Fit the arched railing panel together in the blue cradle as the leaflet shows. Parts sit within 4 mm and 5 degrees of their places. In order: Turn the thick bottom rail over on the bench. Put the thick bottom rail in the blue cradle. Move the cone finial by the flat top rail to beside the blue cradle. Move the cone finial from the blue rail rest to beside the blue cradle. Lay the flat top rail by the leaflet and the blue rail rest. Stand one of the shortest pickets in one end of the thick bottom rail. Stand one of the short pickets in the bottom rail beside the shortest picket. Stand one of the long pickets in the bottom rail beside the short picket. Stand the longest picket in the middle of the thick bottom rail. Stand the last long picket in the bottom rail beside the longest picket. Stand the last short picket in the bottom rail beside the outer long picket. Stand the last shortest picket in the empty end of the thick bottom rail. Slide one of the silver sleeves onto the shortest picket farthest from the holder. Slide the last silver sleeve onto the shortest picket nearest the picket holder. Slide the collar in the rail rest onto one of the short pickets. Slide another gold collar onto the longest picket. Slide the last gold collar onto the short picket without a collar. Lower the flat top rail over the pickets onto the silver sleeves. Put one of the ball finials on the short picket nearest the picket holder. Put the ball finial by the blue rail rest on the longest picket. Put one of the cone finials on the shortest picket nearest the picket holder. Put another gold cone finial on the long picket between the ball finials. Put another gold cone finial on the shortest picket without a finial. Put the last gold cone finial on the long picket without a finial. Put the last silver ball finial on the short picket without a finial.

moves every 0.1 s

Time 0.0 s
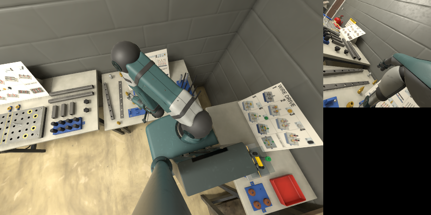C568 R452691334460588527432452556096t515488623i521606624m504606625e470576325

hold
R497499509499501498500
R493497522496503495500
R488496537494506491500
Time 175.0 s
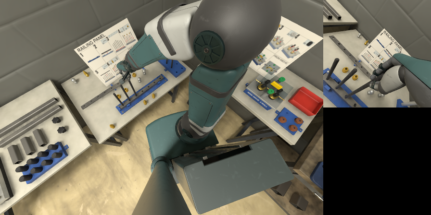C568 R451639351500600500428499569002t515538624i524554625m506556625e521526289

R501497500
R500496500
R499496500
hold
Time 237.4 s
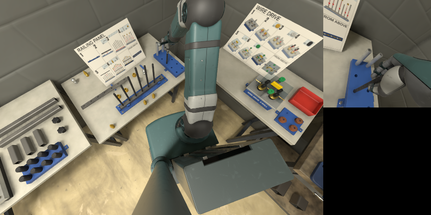C568 R509661426500600500487500599012t515532624i524559626m507559625e525547335

Rt500505500i500494500m500495500
Rt500505500i500494500m500495500
Rt500501500m500499500
Rt500505498i499499499m499497498
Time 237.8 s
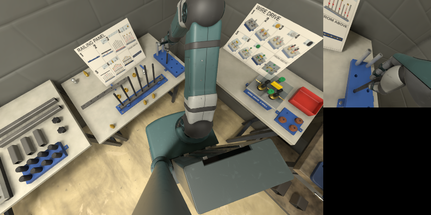C568 R509661426500600500487500599005t515534625i524554626m507556626e525547335

Rt500510496i499498498m499496497
hold
Ri499497499m500495498
Rt500508498m500494498
R500498500
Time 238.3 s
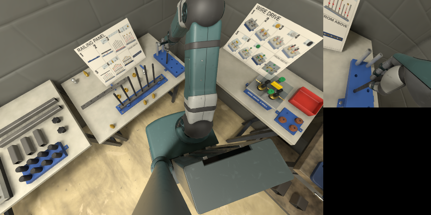C568 R509661426500600500487500599003t515536624i524554625m506556625e525547335

R500497500
R500494500
R500490500
R500485500
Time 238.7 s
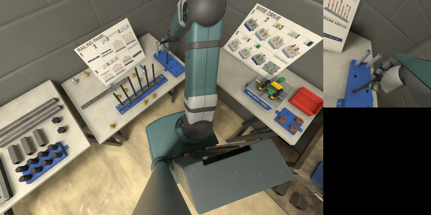C568 R509659426500600500487500599003t515536624i523553625m506556626e525546334

R500482499
R500478498t500509497m500494497
R499476496t500511497i499496499m500493497
R496476493500499500500t500512496i499495498
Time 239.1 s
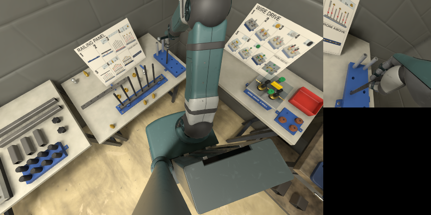C568 R509651425500600500487500599003t515536624i523553625m507556626e526542329

R493478488500498500500m499493496
R490481482500497500500
R487486475500496500500i499496498m499492496
R484494469500495500500
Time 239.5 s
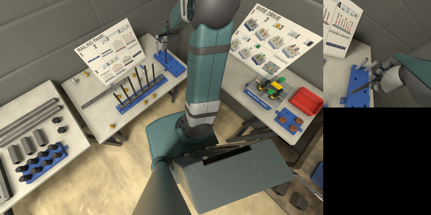C568 R505643418500600501483499599003t515536624i523553625m506555625e525537321

R481500464499495500500
R480505463499495500500
R480508463499494500500
R482509466500495500500
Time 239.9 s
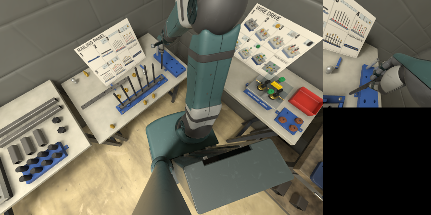C568 R498645404500600501476500597003t515537624i523553625m506556625e524533313

R484509471500495500500
R487508478499496500500
R490506484
R493504490499499501500
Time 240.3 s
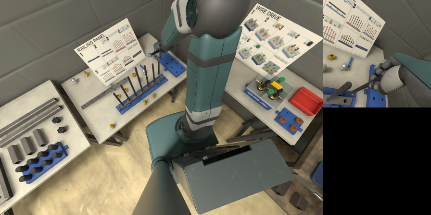C568 R493648394500600500470500595003t515537624i523553625m506556625e523532310

R496502493500499500500
R498501497500499500500
hold
hold
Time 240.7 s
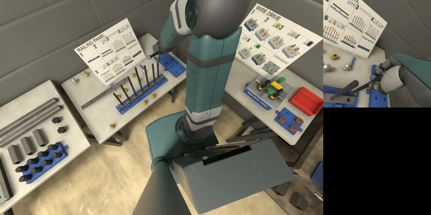C568 R492649392500600500469500595003t515537624i523553625m506556625e523531309

R500499500
hold
R503500498
R505501495500501500500
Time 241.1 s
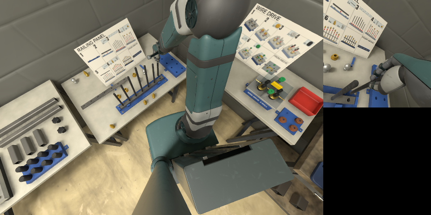C568 R492649392500600500469500595003t515537624i523553625m506556625e523531309

R507502493
R508502493500501500500i500497499
R507503494500501500500
R506504495500501500500
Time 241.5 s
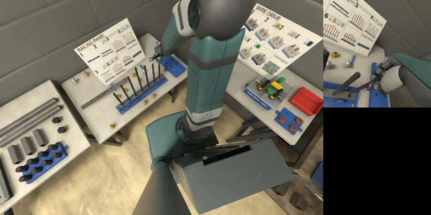C568 R495650390500600500471500596003t515537624i524553625m506556625e524531308

R504506497
R502506499
R501507500
R500505500
